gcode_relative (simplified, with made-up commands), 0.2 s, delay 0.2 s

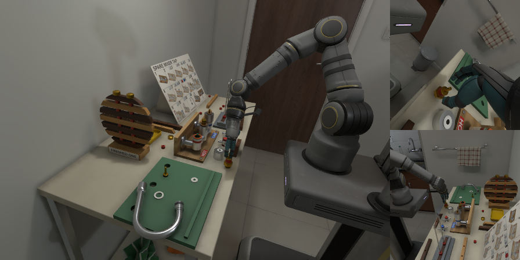R 370 61 71, 0 0 -100, -1 100 0, 42, tips 12 12 104, 20 67 105, 5 67 105. Base. Camera 303 693 493, 27 -83 -49, -94 -34 6

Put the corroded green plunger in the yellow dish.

G91 G1 X0.0 Y0.0 Z0.0 A0.0 B0.0 C0.0 S42.4
